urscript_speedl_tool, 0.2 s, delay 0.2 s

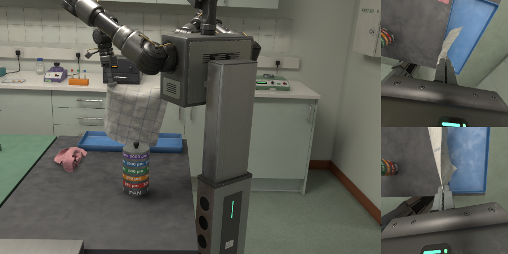R -94 443 1909, -27 95 -17, -18 13 98, 2. L -362 385 1886, 17 98 -5, -6 6 100, 2. Base. Camera 743, 1 30 95, 100 -5 0

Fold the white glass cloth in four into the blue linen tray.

speedl(in_tool([-0.008, -0.038, -0.061, -0.15, -0.38, 0.20]), a=5) # right
rq_move(255) # right
speedl(in_tool([0.017, -0.012, 0.036, 0.02, -0.05, 0.00]), a=5) # left
rq_move(255) # left
set_base([0.000, 0.000, 0.00])
